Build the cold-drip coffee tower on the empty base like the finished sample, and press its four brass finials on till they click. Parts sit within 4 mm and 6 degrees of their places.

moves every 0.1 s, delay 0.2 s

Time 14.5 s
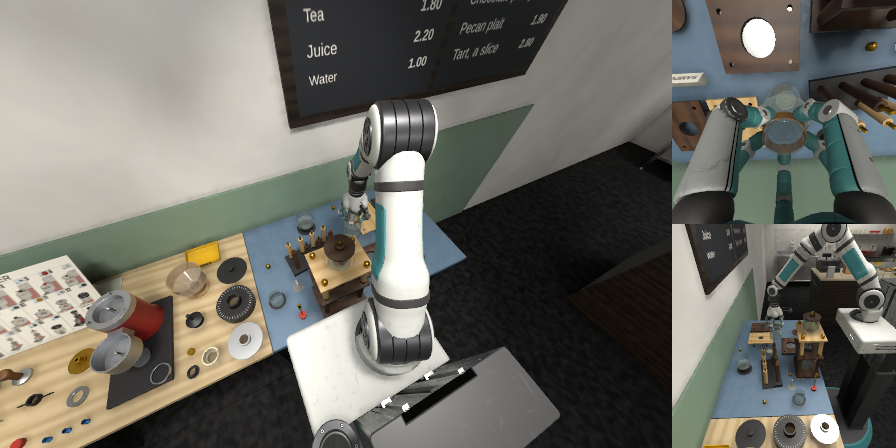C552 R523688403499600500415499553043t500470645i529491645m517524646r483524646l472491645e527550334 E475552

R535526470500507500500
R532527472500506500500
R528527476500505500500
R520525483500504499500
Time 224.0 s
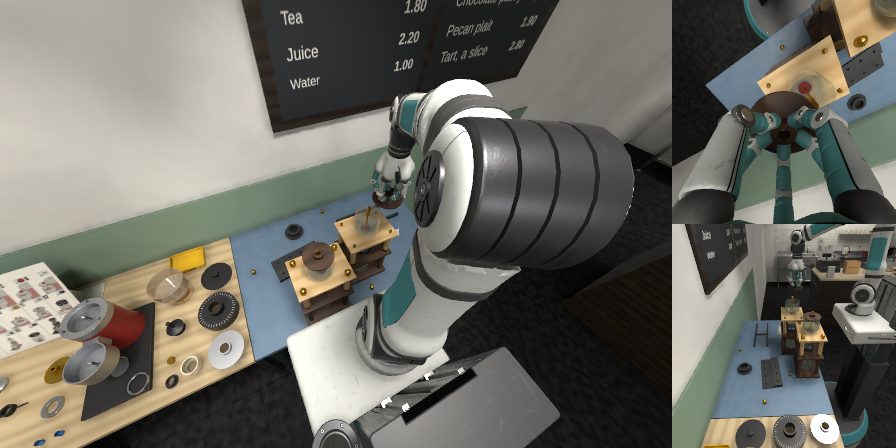C552 R541623377500600500450500586024t500480645i519494645m512516645r488516645l480493646e532530281 E475552

R484511498t500512493i481503489m487486489r511486490l520506488
R492517499t500512494i482503490m487487490r511487491l519506489
R497518500
R500512500
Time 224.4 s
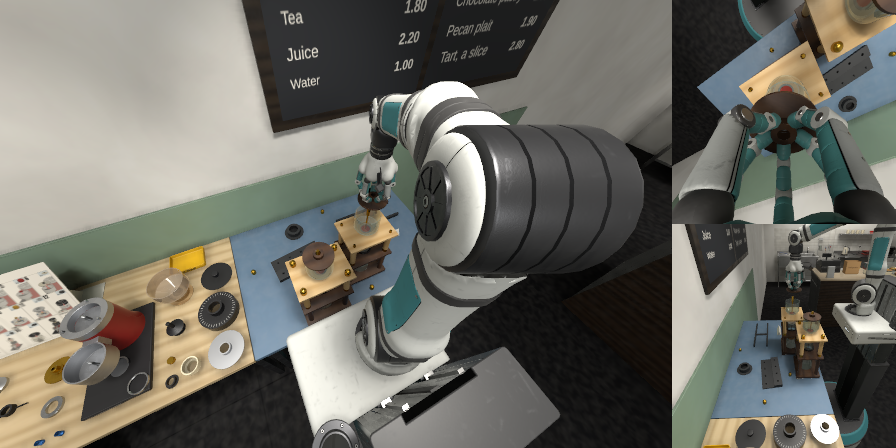C552 R531625376500600500450500586024t500480645i519494645m512516645r488516645l480493646e532530279 E475552

hold
hold
hold
hold
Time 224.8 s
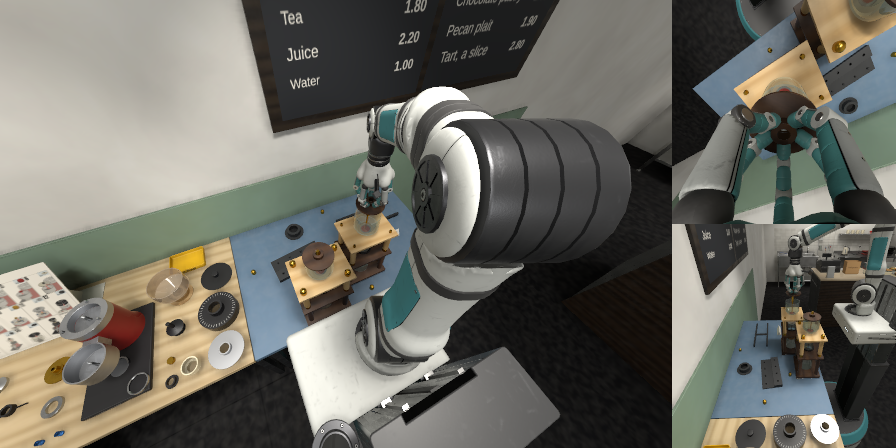C552 R530630376500600500450500586024t500480645i519494645m512516646r488516645l480493646e532530281 E475552

hold
R502500501
hold
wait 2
R500500500
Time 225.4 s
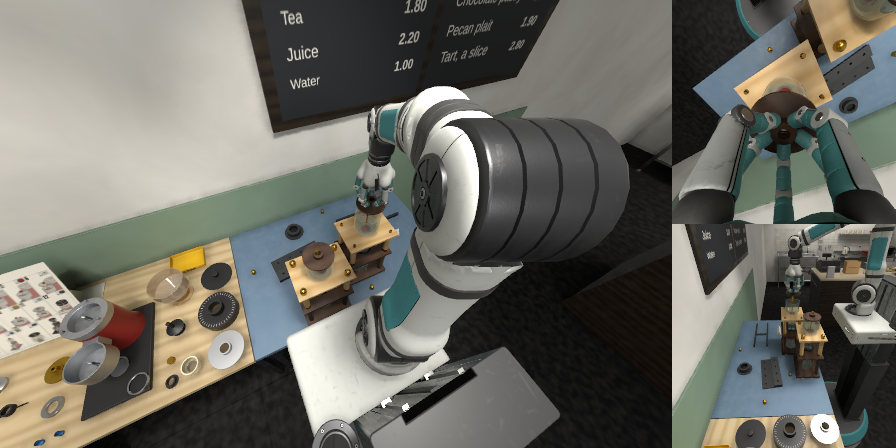C552 R531630376500600500450500586024t500480645i519494645m512516646r488516645l480493646e532530281 E475552

R500503500
R499505501
R500505500
R500505500
R501505499
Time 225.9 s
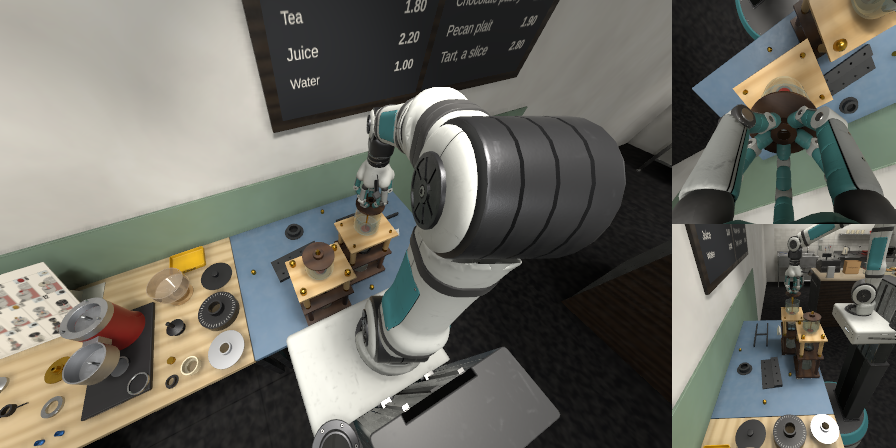C552 R530631377500600500450500586024t500480645i519494645m512516646r488516645l480493646e532530282 E475552

R501505499
R501504500
R501505500
R501505499
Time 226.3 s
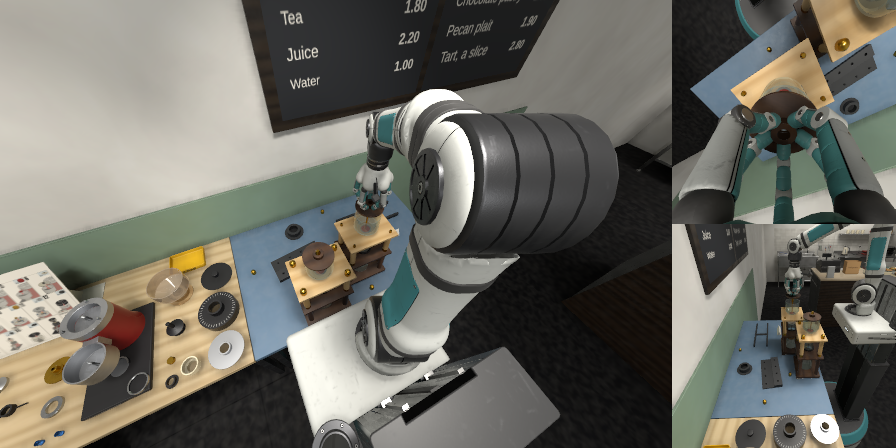C552 R530633377500600500450500586024t500480645i519494645m512516646r488516645l480493646e532531283 E475552

R501505499i481502490l520506488
R501505500
R501505500
R500505499
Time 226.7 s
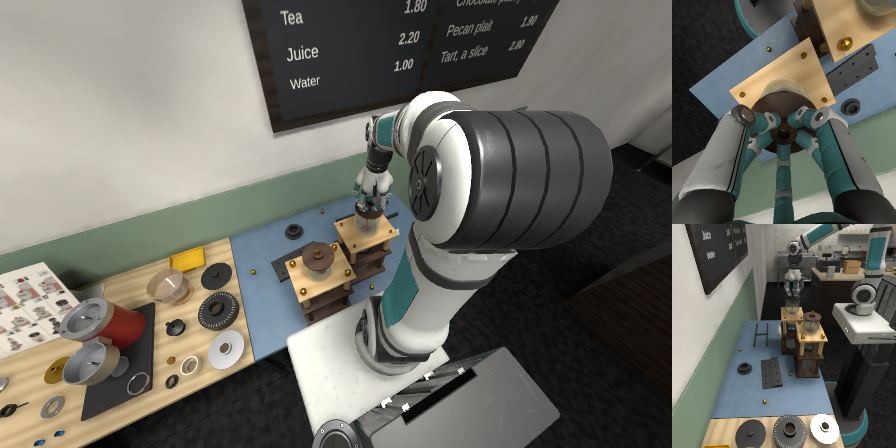C552 R530636377500600500450500586024t500480645i519494645m512516646r488516645l480493646e532531284 E475552

R500505499
R501505500
R501505500
R501505500
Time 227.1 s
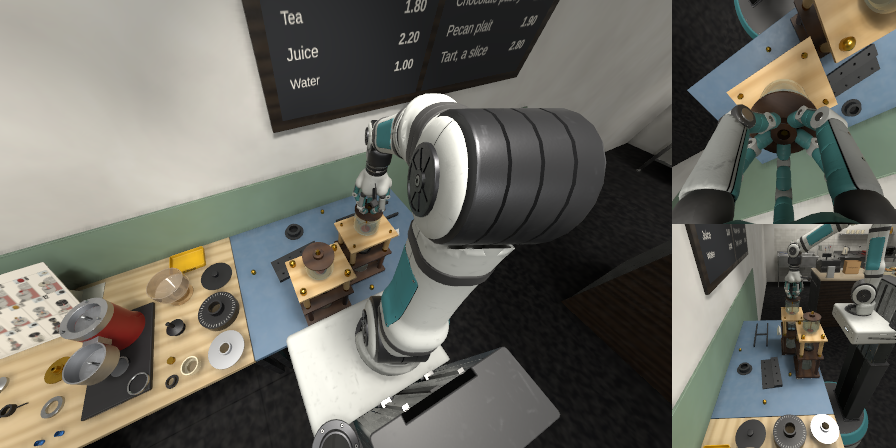C552 R530638376500600500450500586024t500480645i519494646m512516646r488516645l480493646e532531285 E475552

R501505499
R501505499
R501505499
R501505499
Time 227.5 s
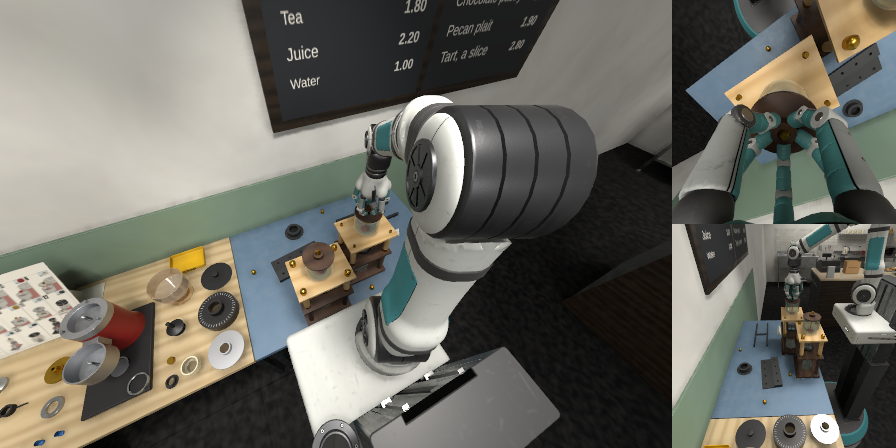C552 R530641377500600500450500586024t500480645i519494646m512516646r488516645l480493646e532531287 E475552

R501503500
Rt500514492i480503489m486486489r511486490l521506487
Rt500516491i477504487m485484487r513483488l523507486
Rt500517490i475505484m483481485r514481486l526508483
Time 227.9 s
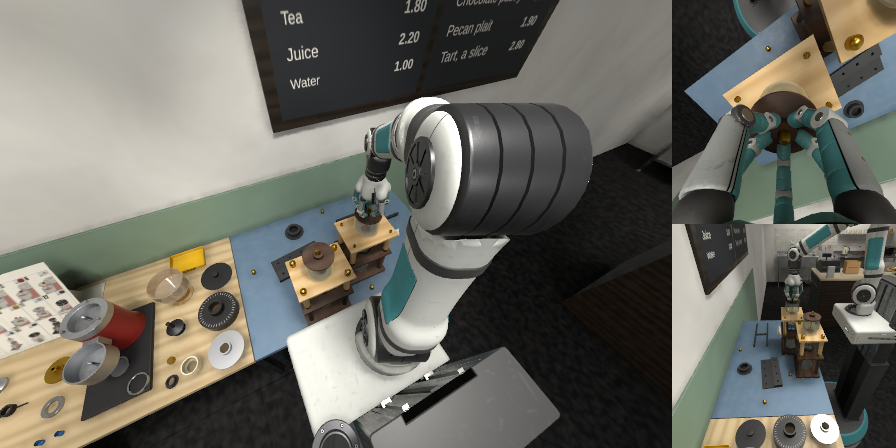C552 R530643377500600500450500586024t500480645i520494646m512516646r488516645l480493646e532531288 E475552

R501500500t500518489i474505483m482480483r515480484l527509482
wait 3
Rt500517490i475505485m483481485r514481486l526508483
Rt500508496i487502494m491491494r507490494l513504493
Rt500499500i499500500m500499500r500499500l501500500
Ri501500500m500501500r500501500l499500500
Rm500501500r500501500
Rt500500499i500500499m500501499l500500499
Rt500499499i501499499m500501499r499501499l499500499
Rt500494500i505498500m503505500r497504500l494498500
Rt500490501i509496500m505509500r494508500l491497500
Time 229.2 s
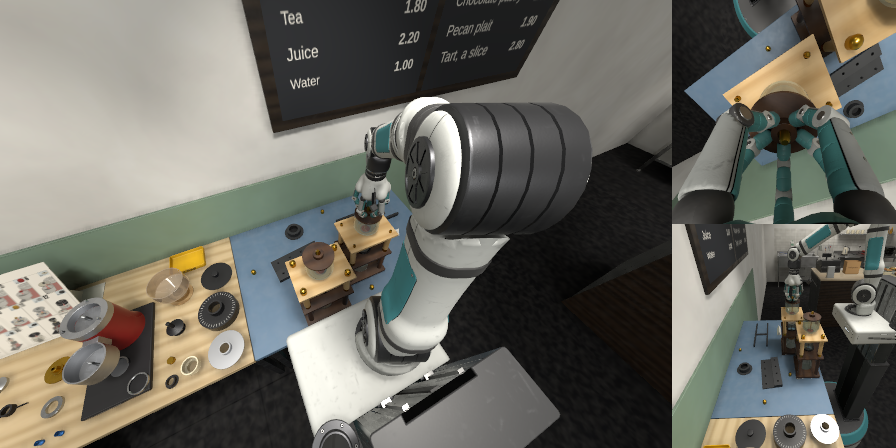C552 R530643377500600500450500586028t500478645i522494646m514517646r487518646l478493646e532531288 E475552

Rt500492502i509497501m506510501r495507501l490497501
Ri507497501m506509501l491497501
Ri502499501m502502501r499502501l496499501
Rt500498501m500500501
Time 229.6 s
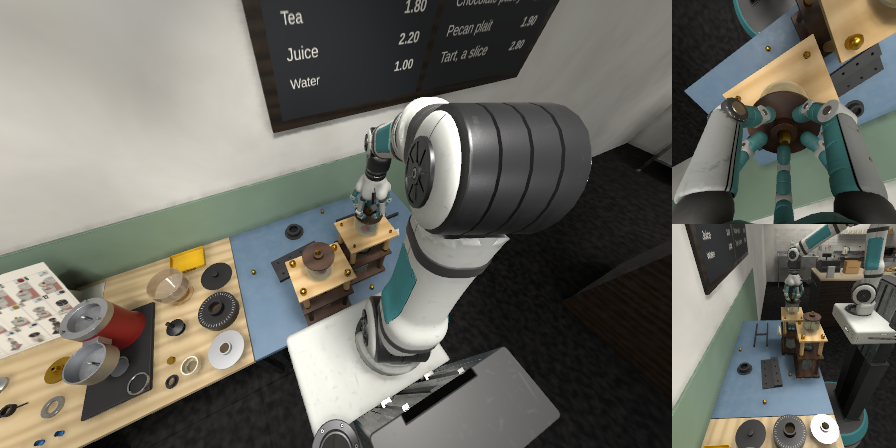C552 R530643377500600500450500586045t500470646i529491646m518525646r482524646l470490646e532531288 E475552

R501497499t500500501i499501500m499499500r501499500
R501491499t500505498i492503497m495494497r505493497l508503497
R500485499t500499500i500501500m499499500r500501500l502501500
R500480499t500498500i501499501r499502501
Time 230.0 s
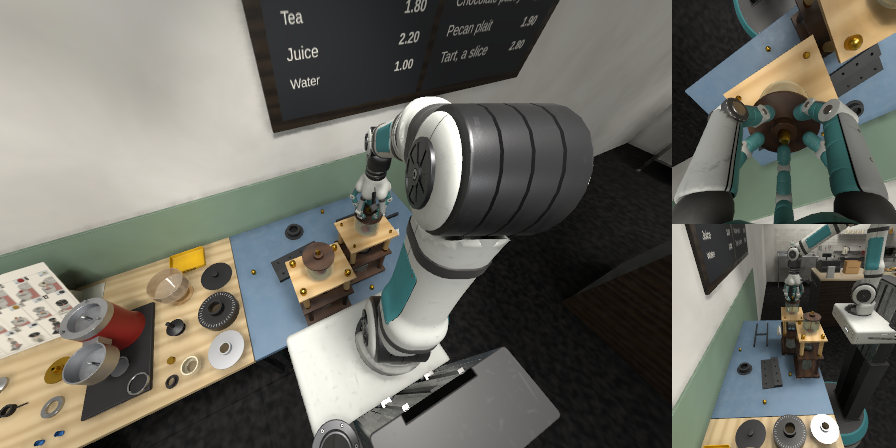C552 R530642377500600500450500586047t500469647i530490646m519527646r482525646l468490646e532531287 E475552

R501484499
R501492500i502499501
hold
hold
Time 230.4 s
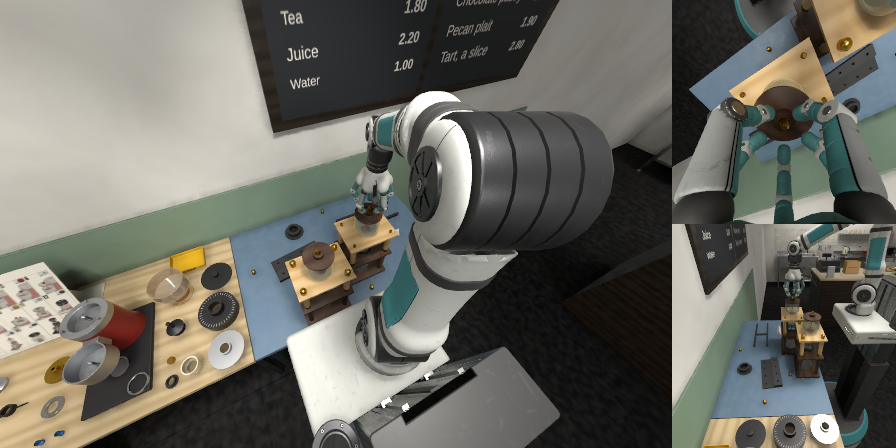C552 R530635377500600500450500586046t500469646i529490647m518525646r482525647l470490646e532531284 E475552

R501499500i499500500r500499500
R501494503t500504500i496501500m498497500r502497500l503501500
R500489509501500500500t500505500i495502500m497496500r503496500l504501500
R500492521i495502500r503496500
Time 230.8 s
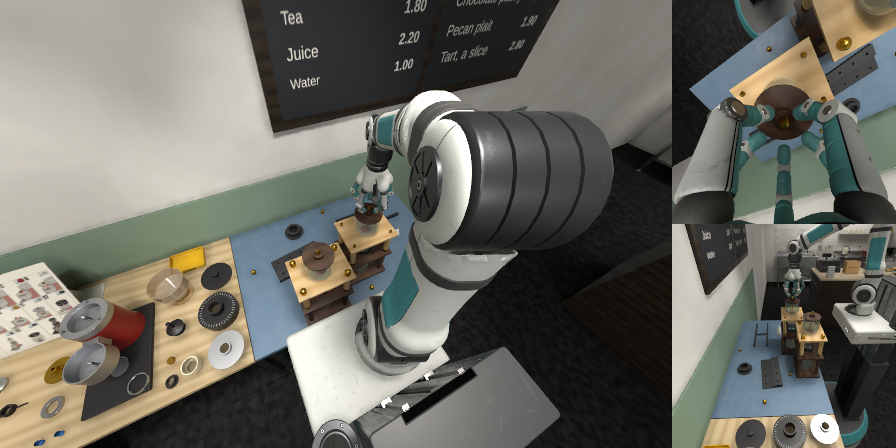C552 R530634377500600500450500586046t500468646i529490647m518525647r482525647l470490646e532531284 E475552

R500498533502500501500t500504500m497496500r502497500l504501500
R499505542502501502500t500502499i497501499m499498499r502498499l502501499
R498511546503501502500t500508496i488504494m493490494r507490494l511504495
R494519545504501502500t500501500i499500500m500499500r501499500l502501500
